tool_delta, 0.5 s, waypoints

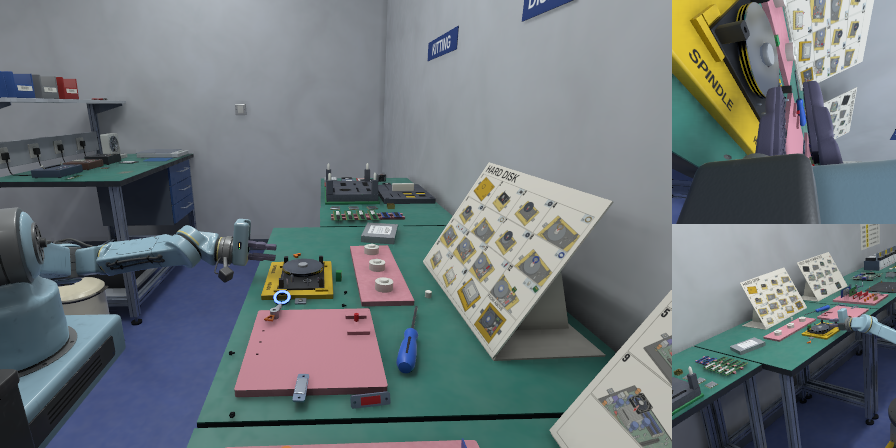R -157 341 885, 99 12 3, 12 -99 0, 15. Base. Camera 1219, 0 29 96, 100 0 0

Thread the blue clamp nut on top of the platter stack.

R497510499503501501500 B499500500
